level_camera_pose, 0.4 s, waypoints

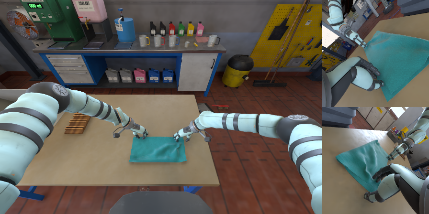R 121 636 343, 0 100 0, -100 0 1, 40, tips 13 13 105, 18 66 106, 3 66 105. L -116 640 365, 0 100 0, -100 0 0, 14, tips 13 -26 105, 18 -52 106, 3 -53 105. Base. Head 0 45. Camera 1503, 0 72 69, 100 0 0
R530659336500600500400500501040t500500500i500500500m500500500 L471660341500600500400500500014t500500500i500500500m500500500 B500500500 E500500

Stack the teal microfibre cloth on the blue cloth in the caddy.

R532655336500600500400500500041i500499500 L471660341500600500400500500015t500500499i500500499
